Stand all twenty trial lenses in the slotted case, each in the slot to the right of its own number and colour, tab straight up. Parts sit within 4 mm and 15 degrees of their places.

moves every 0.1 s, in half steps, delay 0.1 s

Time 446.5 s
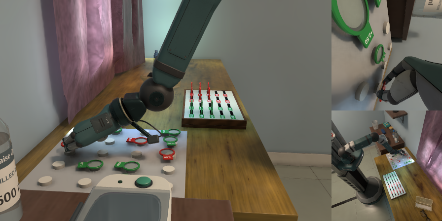C519 R447578416440560552433497426008t515530624i516562626m507544569e541468413

R553418567473526497500
R569442590466536498500m500500497
R576462600461540500500
R581474604460544502500m500500497
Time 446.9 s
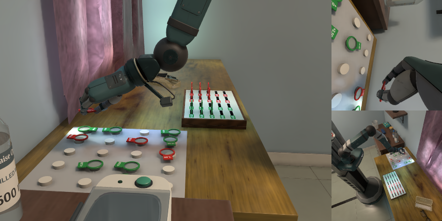C519 R457560428449570550421486440008t515530624i516562626m507544566e546446419

R582482607460544502500
R582490607461546504500
R584496607460548506500m500501499
R585498610462550507500
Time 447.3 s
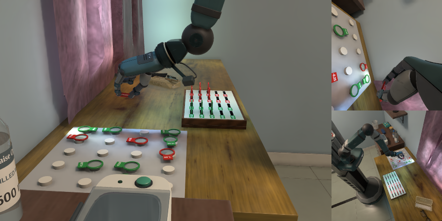C519 R476556449463583541408470476008t515530624i516562626m507544564e553437431

R585498610461550509500
R585498608462550512500
R587500609464552512500
R587500609465554515500
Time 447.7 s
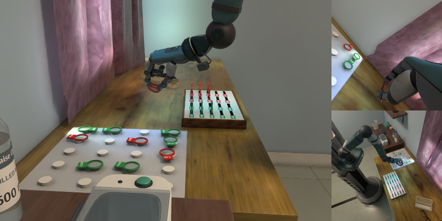C519 R494556470469591527409463521008t515530624i516562626m507545563e560433444

R587500609466554518500
R590502608467554520500
R592502607467556520500
R592502607469556521500
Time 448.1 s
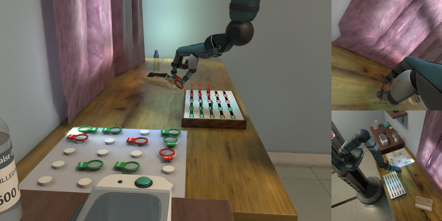C519 R513556492465592515432464564008t515530624i516562626m507545563e568432457

R591502606472556525500
R591506604473556527500
R593508605473554527500
R592516602477552527500
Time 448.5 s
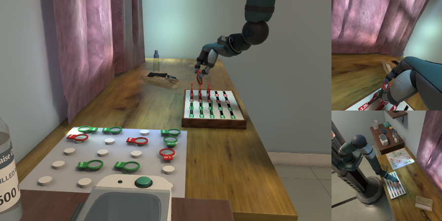C519 R532556513453588511471473592008t515530624i516562626m507545563e579433470

R589530599479550528500
R566542573484538521500t502511497
R533548534
R513538510
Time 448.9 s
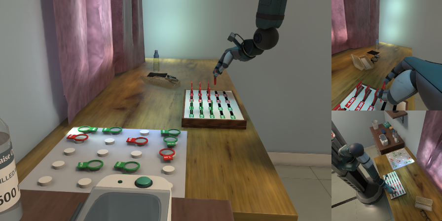C519 R548561532441579516509487599008t515530624i516562626m507545563e587439480

R505518502
hold
hold
hold
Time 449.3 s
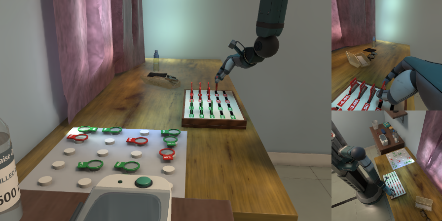C519 R549566533441579517511487599008t516530624i516562626m507545563e587444483

R499506502496500498500
R500512504495500498500
R501518503
R502522501
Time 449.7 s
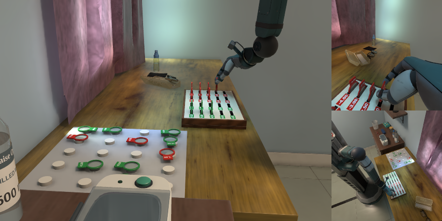C519 R549568534442580515511489599008t516530624i516562626m507545563e587444483

R500522500
R500516500t501508498i501492497
R500508500t500503499i500497499
Rt500499500i500501500
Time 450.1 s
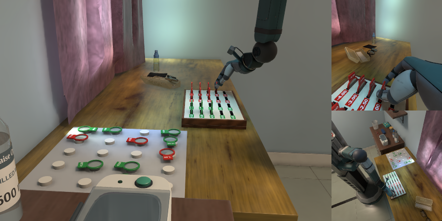C519 R549572534442580515511489599009t516530624i516562625m507545563e587448485

Rt500497500i500503500
Rt500495500i500505500
Rt500494500i500507500m500501503
Rt500497500i500505500m500499506
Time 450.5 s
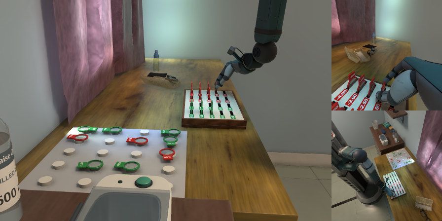C519 R549572534442580515511489599014t516526624i516566625m507545563e586448485

Rt499499500m500500507
Rm499500506
Rm499500506
Ri500499500m500499504
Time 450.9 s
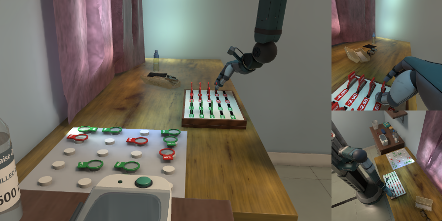C519 R549572534442580515511489599019t515524624i516570626m506544570e586448485

Rm500499503
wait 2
R501496507
R501492512500502500500
R502488505
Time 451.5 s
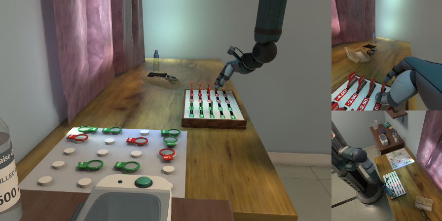C519 R549572535442580515511489599018t515524624i516569626m506543574e587448485

R502482496500500500500
R500470496
R494460495500498500500t500495500i499505500
R474466475496492498500
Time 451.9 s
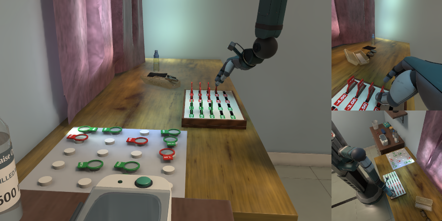C519 R550568535442580515511489599018t515524624i516569626m506543574e588444483

R449476453495486498500t500496500
R426486436494482499500
R412496423492478499500
R405500418492476499500
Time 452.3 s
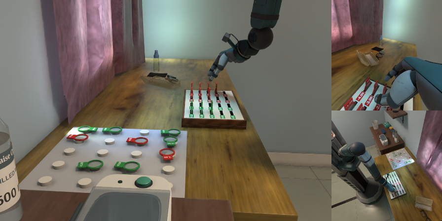C519 R540562526442581507502492600024t515520624i515574626m506543574e583438477

R403498417492476499500
R403498417493476497500
R406500416493478497500
R404500416493478497500
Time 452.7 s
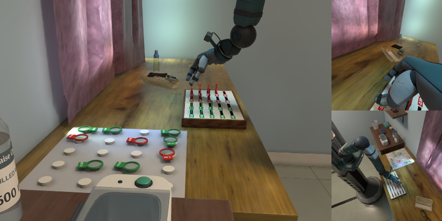C519 R519562508444583493484498599024t515520624i515574626m506543574e573436467

R404500416493478497500
R404500416494478495500
R406498416494478495500
R405498414494480495500
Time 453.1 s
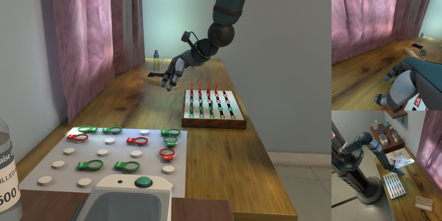C519 R499562490449583479468504595024t515520624i515574626m506543574e564437457

R405500414494480495500
R406500416494482495500
R408498417494482495500
R407498415494482493500
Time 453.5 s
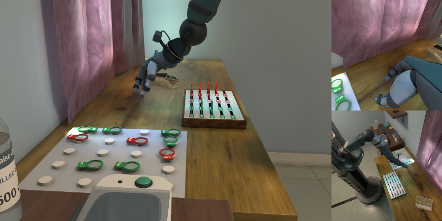C519 R478562471457584468455510589024t515520624i515574626m506543574e556440446

R406500416496484494500
R406502416495486496500
R408504417496486494500
R414522422496488494500
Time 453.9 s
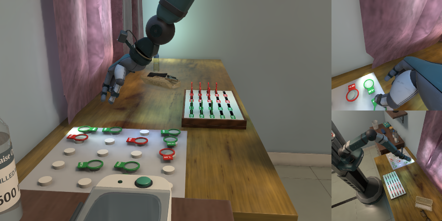C519 R457563453465585460445516582024t515520624i515574626m506543574e549448437

R426540434497490497500
R458550462498494499500
R486548487
R500528500
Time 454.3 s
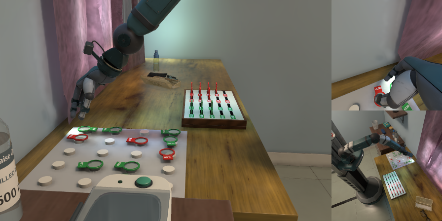C519 R442570439472585456439520577024t515520624i515574626m506543574e543463430

hold
R502500501500500500500
hold
R501504503
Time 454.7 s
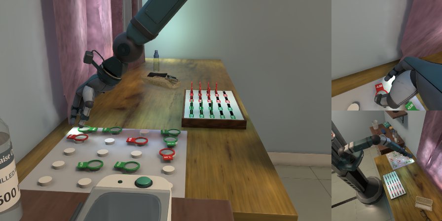C519 R442574439472585455439520577024t515520624i515574626m506543574e542466430

R501520503
R500536500
R500536500
R501528498
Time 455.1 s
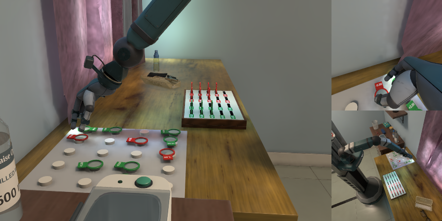C519 R442578439472585455439520577024t515520624i515574626m506543574e542470430

R497514488496504505500
R493504477494504508500
R494502475506492511500
R498504479518476513500
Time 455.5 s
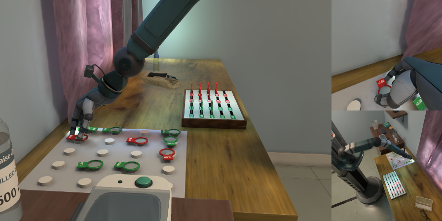C519 R441582436469583454440520577024t515520624i515574626m506543574e541473429

R498502484534458502500
R499500488545444487500
R498500490552434482500
R500498491555426481500
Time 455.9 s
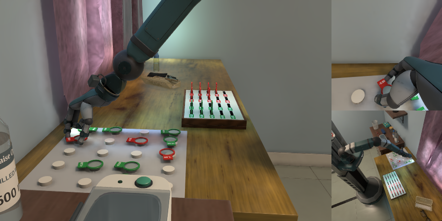C519 R441582433480592467419504559024t515520624i515574626m506543574e541474427

R502496490557422486500
R504498491557420490500
R505500489557422499500
R507500490560422507500
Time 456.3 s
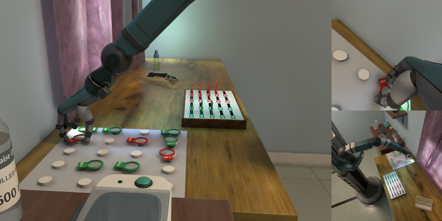C519 R442582433500600505400500505024t515520624i515574626m506543574e540476425

R510500493564424520500
R512504492566430529500
R514508493564442537500
R517510497556456540500
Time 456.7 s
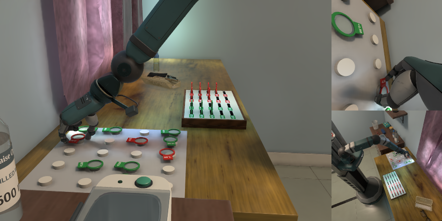C519 R443582432473585545414499450024t515520624i515574626m506543574e540471422

R521508498533476528500
R525504498512492512500t500502500i500498500
R524502500t501506499i501494499m500500499
R521500503501500503500t500501500i500499500m500501500
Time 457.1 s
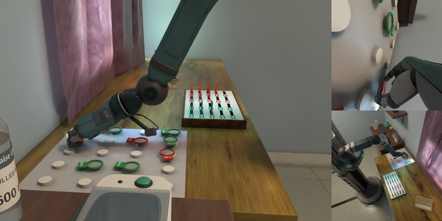C519 R447583432447563557426500433024t515520624i515574626m506543574e540472420

R509500500t500504499i500496499m500500499
R498502495498500499500t500498500i500501500m500500501
R495500496t500503500i500496500m500499500
R498500499t500506499i501493499m500500498
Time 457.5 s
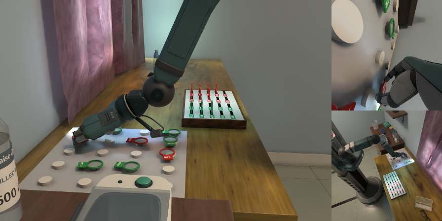C519 R449583431447562557426499432019t515524624i515571625m506543573e540471420

Rt501509498i501490498m500500497
Rt500498500i500502500m500501501
Rt499495501i499506501
Rt499493502i499508502
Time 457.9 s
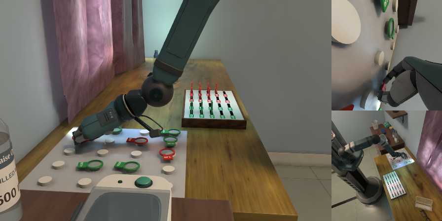C519 R448583431447563557426499433010t516529623i516564624m506543572e540471420

Ri499503501m500500501
R498502504502500505500t500499500
Rt500507500i500493500
R499502502503500503500t500507500
